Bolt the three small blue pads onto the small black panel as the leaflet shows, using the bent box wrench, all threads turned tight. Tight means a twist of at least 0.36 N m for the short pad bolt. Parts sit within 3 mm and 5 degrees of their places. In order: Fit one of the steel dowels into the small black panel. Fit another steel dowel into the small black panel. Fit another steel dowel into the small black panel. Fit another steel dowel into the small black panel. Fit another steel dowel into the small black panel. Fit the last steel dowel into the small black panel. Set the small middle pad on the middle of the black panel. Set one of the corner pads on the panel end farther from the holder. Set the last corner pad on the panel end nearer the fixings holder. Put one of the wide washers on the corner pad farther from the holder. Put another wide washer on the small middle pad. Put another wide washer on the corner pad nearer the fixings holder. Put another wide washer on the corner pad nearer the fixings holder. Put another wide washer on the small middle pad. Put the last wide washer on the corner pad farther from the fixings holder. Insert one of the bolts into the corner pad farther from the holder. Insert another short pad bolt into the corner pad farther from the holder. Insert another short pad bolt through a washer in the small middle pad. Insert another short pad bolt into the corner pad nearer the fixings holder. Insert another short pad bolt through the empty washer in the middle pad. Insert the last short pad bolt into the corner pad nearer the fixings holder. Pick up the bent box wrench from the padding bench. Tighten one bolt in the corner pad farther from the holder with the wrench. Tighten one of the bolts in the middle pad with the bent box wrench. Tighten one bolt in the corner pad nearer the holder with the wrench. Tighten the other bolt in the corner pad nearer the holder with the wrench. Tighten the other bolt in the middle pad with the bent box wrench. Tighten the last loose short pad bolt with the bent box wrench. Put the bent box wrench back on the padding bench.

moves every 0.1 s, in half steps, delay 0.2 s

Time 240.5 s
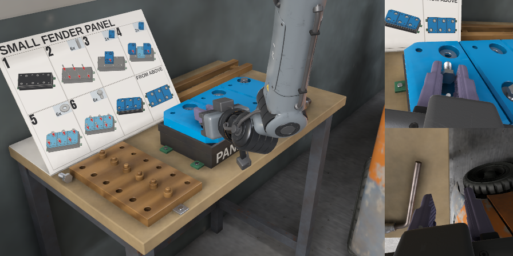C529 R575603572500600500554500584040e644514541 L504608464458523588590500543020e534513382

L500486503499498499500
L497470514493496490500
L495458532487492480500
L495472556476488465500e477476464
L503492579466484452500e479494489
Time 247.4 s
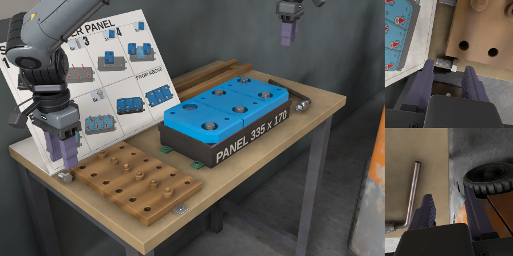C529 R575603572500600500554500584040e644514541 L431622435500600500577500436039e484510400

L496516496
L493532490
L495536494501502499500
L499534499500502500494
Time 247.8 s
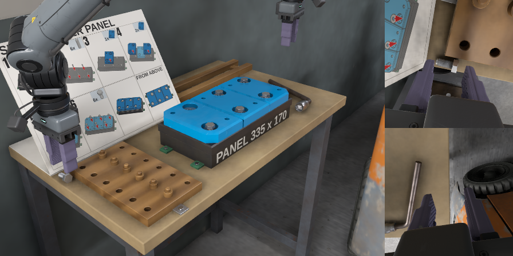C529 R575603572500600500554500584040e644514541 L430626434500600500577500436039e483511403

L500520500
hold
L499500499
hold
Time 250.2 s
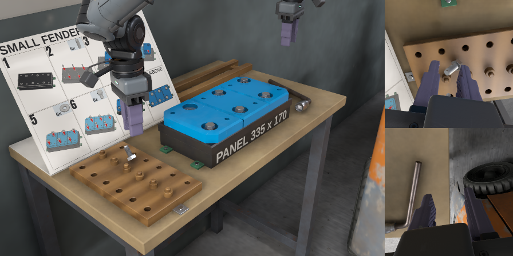C529 R575603572500600500554500584040e644514541 L472610452501600496543496410026e499512388

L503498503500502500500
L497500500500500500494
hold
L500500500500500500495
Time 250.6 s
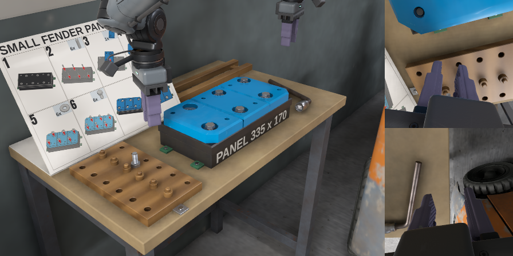C529 R575603572500600500554500584040e644514541 L477609454501600495539495408014e501513388

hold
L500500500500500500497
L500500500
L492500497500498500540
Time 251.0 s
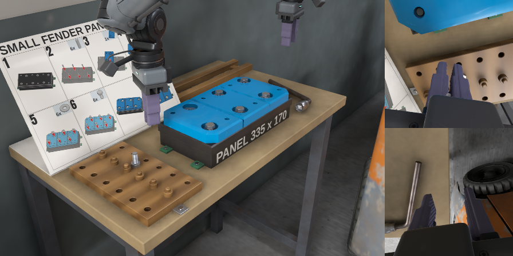C529 R575603572500600500554500584040e644514541 L477609454501600495539495408000e501513388

L469498488501488501540
L444494475503478500540
L425492466503470500540
L414492463503466503540
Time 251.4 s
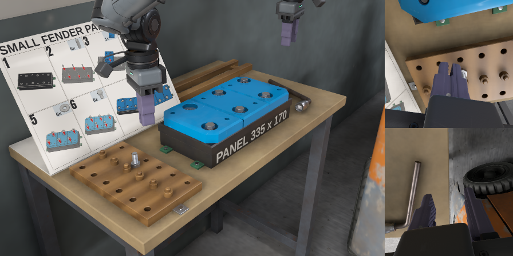C529 R575603572500600500554500584040e644514541 L470608452501600497547496412018e500512387

L411494463503466503540
L418494465504468502540
L433494472504476502533
L454496480501484501500e493500507
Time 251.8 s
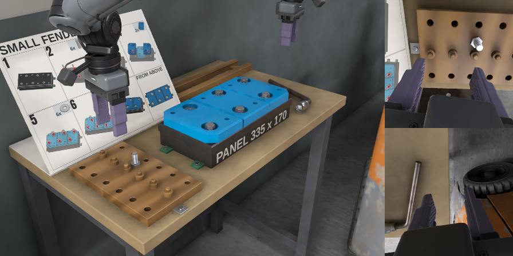C529 R575603572500600500554500584040e644514541 L451607443501600500568499427076e495510387

L479498492500492500500e500502506
hold
L501500499499500501500
hold
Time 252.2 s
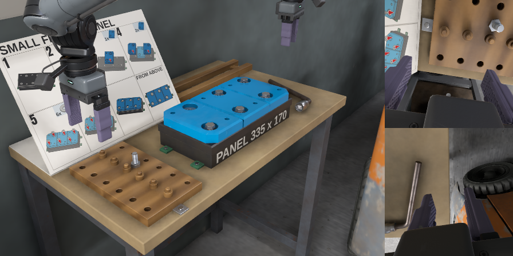C529 R575603572500600500554500584040e644514541 L445606441500600501573500432094e494510388

L500500500
L504504499494492500494
L519514496479470501500
L535524497463452504500
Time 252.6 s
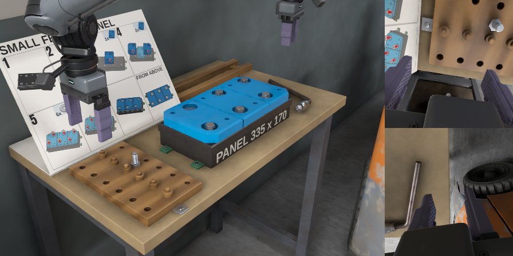C529 R575603572500600500554500584040e644514541 L446607440500600498575499434094e494510389

L548526502453444508500
L555524500446444512500
L559522505441448516494
L561520509440452521500
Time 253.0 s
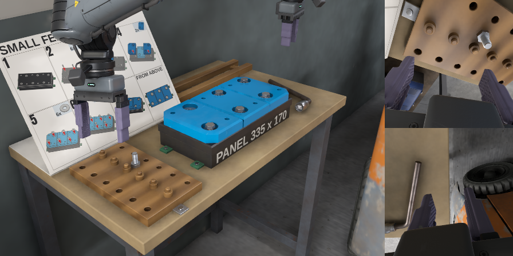C529 R575603572500600500554500584040e644514541 L455612440502594466595487471088e499518404

L555524512444462522494
L541524511454474521500
L518512505475488515494
hold
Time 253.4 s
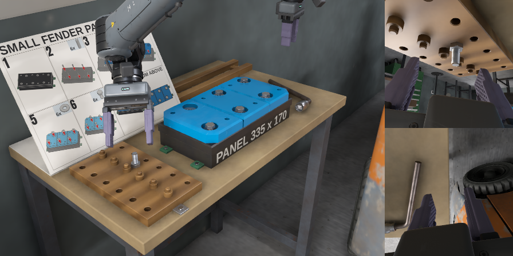C529 R575603572500600500554500584040e644514541 L467617442504573431600498504076e499521423

L502500496500500500494
hold
L500500503501500499494
hold
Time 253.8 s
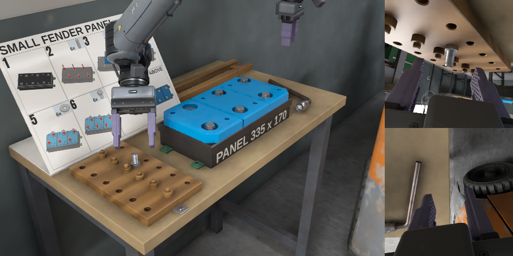C529 R575603572500600500554500584040e644514541 L468618442503571429600500505064e499521424

L500500500500500500494
hold
L500500500500500500494
hold
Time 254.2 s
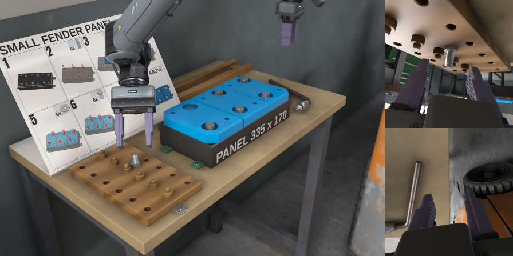C529 R575603572500600500554500584040e644514541 L468618442504571430600500505052e499521425

L500500500500500500494
hold
L500500500500500500494
hold
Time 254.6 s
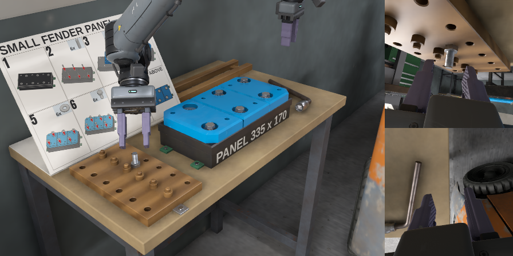C529 R575603572500600500554500584040e644514541 L468618442504571430600500505040e499521425

L500500500500500500494
hold
L500502500500502500500
L500508494500514500500
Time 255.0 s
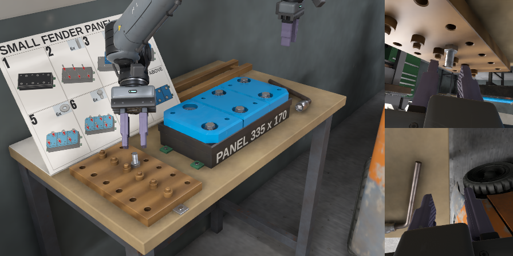C529 R575603572500600500554500584040e644514541 L468618442504571430600500505028e499521425

L502516490500528500500
L502524490500526500500
L502528496500516500493
L499518499
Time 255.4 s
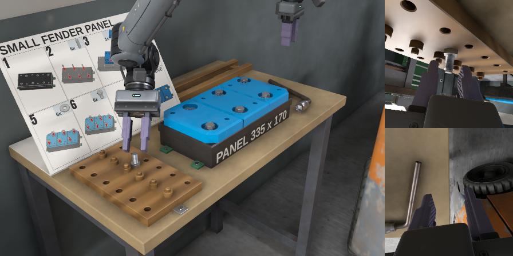C529 R575603572500600500554500584040e644514541 L468621441493571430599500490028e497520423

L500506500
hold
L500500500500500500493
hold
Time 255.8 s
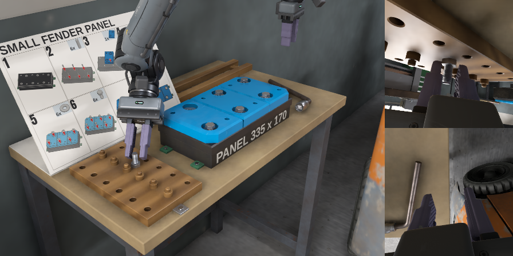C529 R575603572500600500554500584040e644514541 L468623440491571430599500487021e496520425

L500500500500500500495
hold
L500500500500500500496
hold
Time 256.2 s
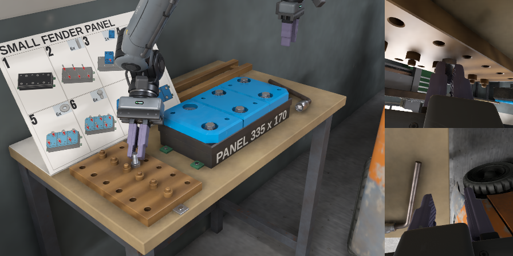C529 R575603572500600500554500584040e644514541 L468623440491571430599500487010e496520425

L500500500500500500497
L500500500500500500497
L500500500500500500497
L500500500500500500497
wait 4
L500492500
L501480501
L504452502
L510428505504504499500
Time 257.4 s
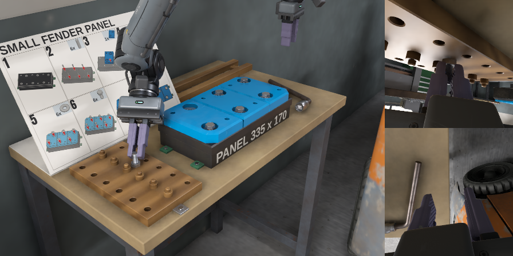C529 R575603572500600500554500584040e644514541 L468622441491571430599500487010e497520423

L515432513523520495500
L522452526541538489500
L529472534552548482500
L534486539555552476500
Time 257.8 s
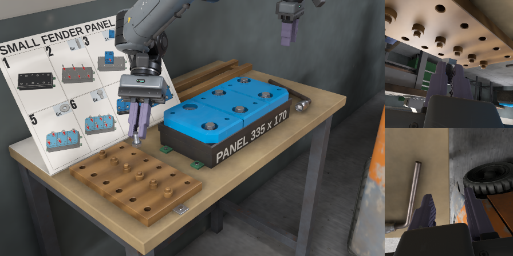C529 R575603572500600500554500584040e644514541 L470609443486580441597500476010e505520405

L540492540552552471500
L543490540549552465500
L547486538545552458500
L551484537543552455500
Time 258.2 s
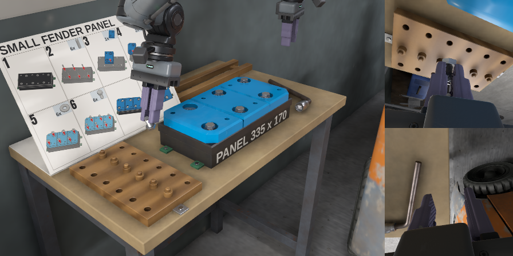C529 R575603572500600500554500584040e644514541 L478605452487598482581500441010e497510387

L553486536538552450500
L554486532533552447500
L553484530527550444500
L556484527522552441500e448512576
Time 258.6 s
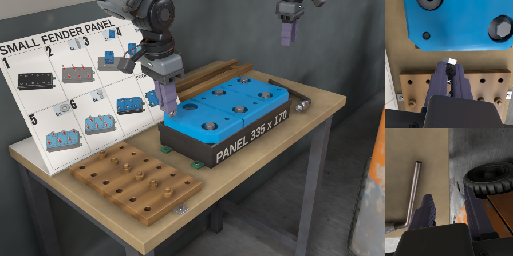C529 R575603572500600500554500584040e644514541 L489602459521597512551499414010e490506385

L554490526516552441500e428504605
L545500519509546445500e429500626
L527520511504530463500e455500610
L510538505502512485500e480502579
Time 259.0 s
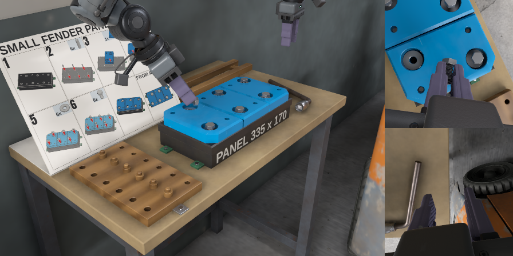C529 R575603572500600500554500584040e644514541 L501600465563577509514500401010e477508406

L503538500500504494500e494502549
L499526501e498502527
L497512500
hold
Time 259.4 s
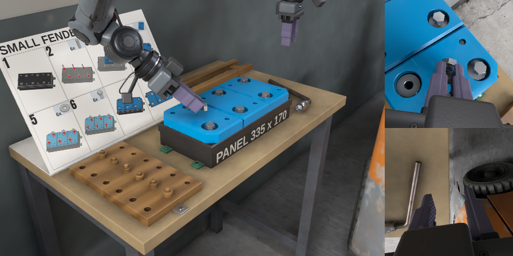C529 R575603572500600500554500584040e644514541 L503607466573568503504500400010e474508419

hold
hold
L500500500500500500522
hold
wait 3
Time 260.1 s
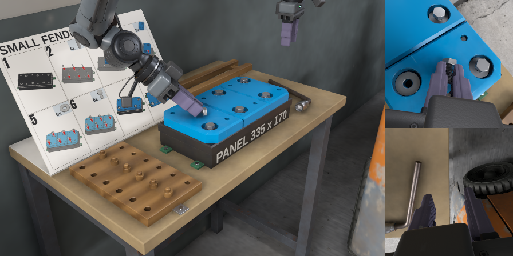C529 R575603572500600500554500584040e644514541 L503608466573568503504500400010e474508419

hold
L500498500
L500486500e489490488
L501470504501500501508e480482475
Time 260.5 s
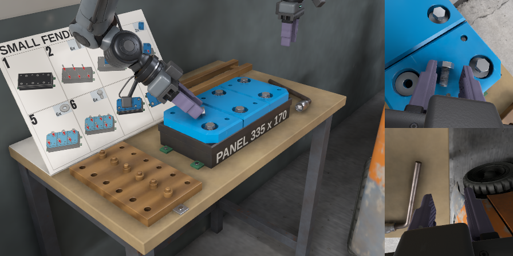C529 R575603572500600500554500584040e644514541 L503608466573568503504500400032e474508419

L510462526505494506500e480478461
L524462549508484509500e492484453
L533480579514468515500e522504447
L528498603515450522500e544520445
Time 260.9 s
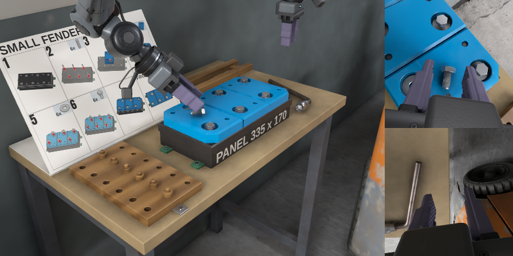C529 R575603572500600500554500584040e644514541 L504601470571570507508503400040e471504411

L505504591506436521500
L477504566498428518500
L456504532491426517500
L447504505484426512500
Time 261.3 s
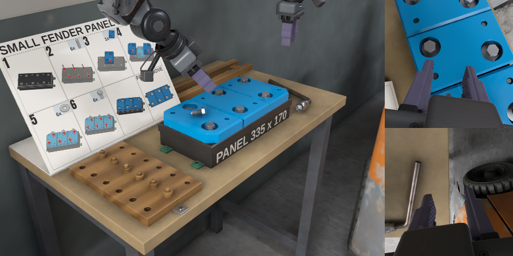C529 R576603572500600500554500584040e644514541 L508600489550578536545512411040e481508399

L441506475480426508500
L438508454476426506500
L444508434472428502500
L449506419469430499500
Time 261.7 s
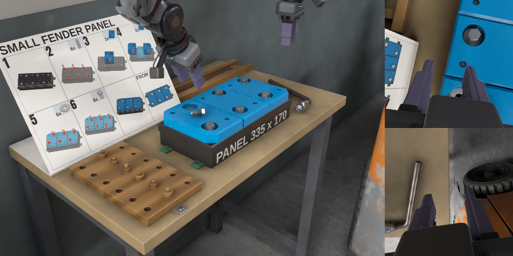C529 R575603572500600500554500584040e644514541 L496601488520587545585508448040e487506388

L458506402468432497500
L466506390466434496500
L477504379465434495500
L486502376465436495500
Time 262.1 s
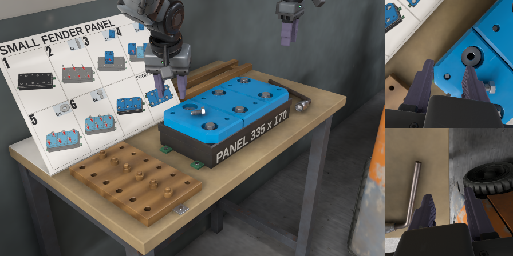C529 R575603572500600500554500584040e644514541 L486602469501596528600500498040e491502378

L494502394469448493500
L500502421478462494500
L500502456487480495500
hold
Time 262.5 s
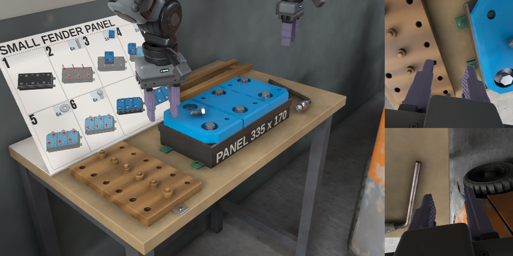C529 R575603572500600500554500584040e644514541 L483602444499600504591500541040e495498372

hold
L501500501500500500500
hold
B500501500
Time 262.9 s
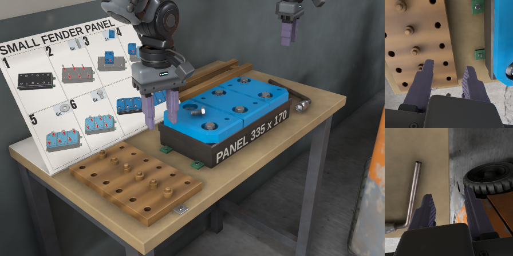C529 R575603572500600500554500584040e644514541 L483602441500600500589500546040e495498371

B500508500
B500521500
B500536500
B500548500
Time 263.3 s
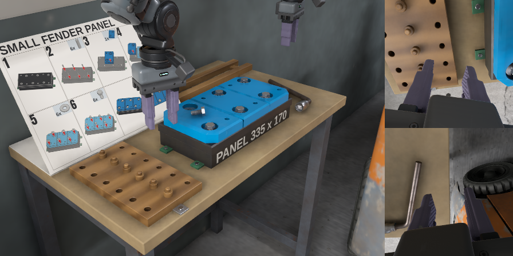C529 R574602571500600500554500584040e641514538 L482603439500600500589500546040e492499368

L496500498 B500554500
B500556500
B500554500
B500547500
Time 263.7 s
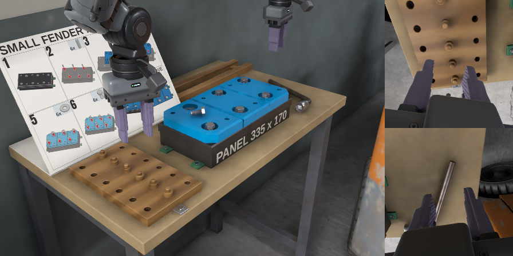C529 R559603554500600500554500584040e625514521 L467603423500600500589500546040e476499352

B500536500
B500522500
hold
hold
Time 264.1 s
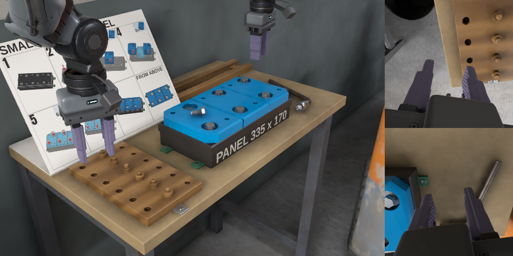C529 R546603540500600500554500584040e614514508 L453602409500600500589500546040e465499339

hold
hold
hold
hold
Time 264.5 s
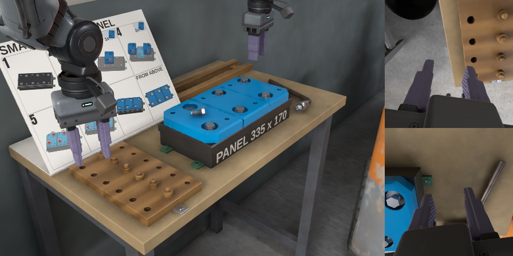C529 R546603540500600500554500584040e614514509 L454603409500600500589500546040e465499340

R497500494499498501497
R481500465492492512497
R463500431484486523500
R450500405478480535500
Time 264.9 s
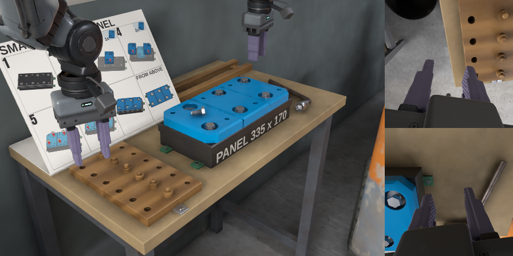C529 R545603539498600499553502585040e615514507 L453603409500600500589500546040e465499339

R439500393477478543500
R436498387483478549500
R435496386488478552500
R434496389495480556500
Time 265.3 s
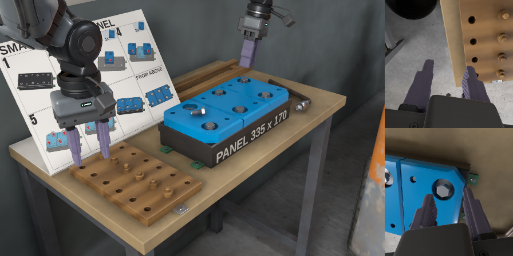C529 R533603517472594481535528589037e619514499 L453603409500600500589500546040e465499339

R433494390504484562500
R437494392513488564500
R441492396525492565500
R447492405535498563500
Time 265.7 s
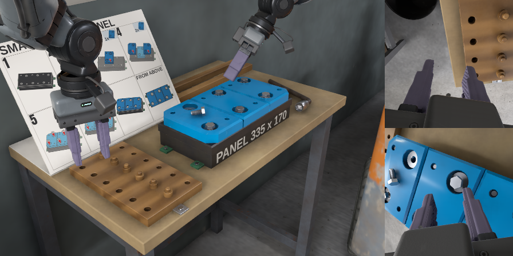C529 R519601492438574473507539592037e623513484 L453603409500600500589500546040e465499339

R458494414542504559500
R471502431541506547500
R481514450533506532497
R482534475519504518500
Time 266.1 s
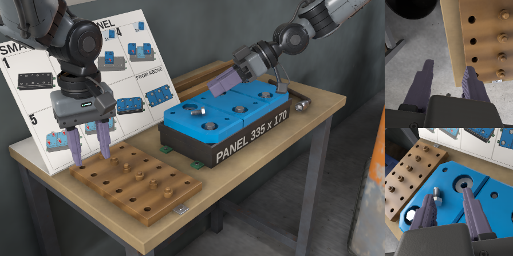C529 R508600472411544488493512599037e620513469 L453603408500600500589500546040e465499339

R479546492505502506463
R486532500
hold
hold
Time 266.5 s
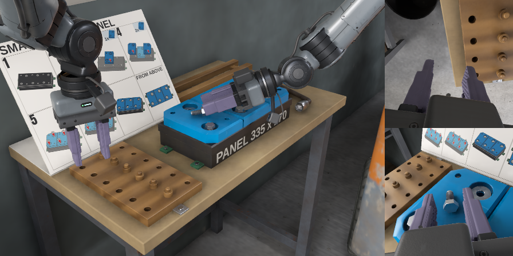C529 R504607467406534495495500600035e611518468 L453603409500600500589500546040e465499339

hold
hold
hold
hold
